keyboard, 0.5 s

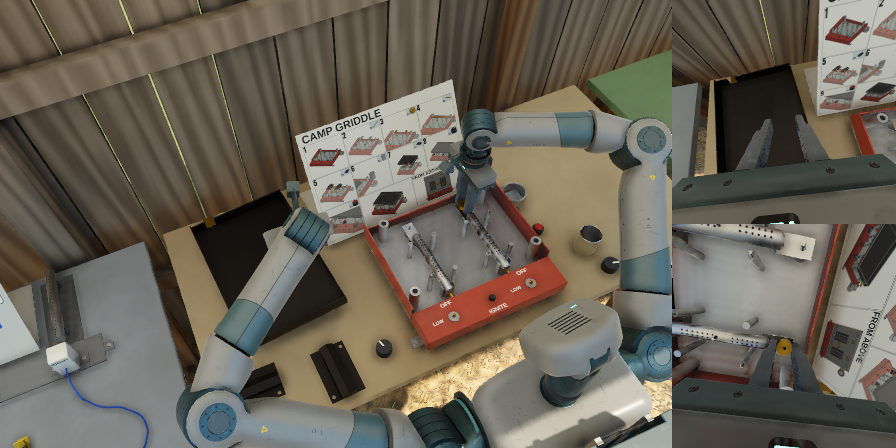R 264 1168 876, 1 100 0, -42 1 91, 26. L -151 1044 710, -22 82 53, 93 0 37, 41. Base. Camera 1239, -4 82 58, 100 5 0

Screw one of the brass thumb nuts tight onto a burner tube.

R> a1 e58 x6
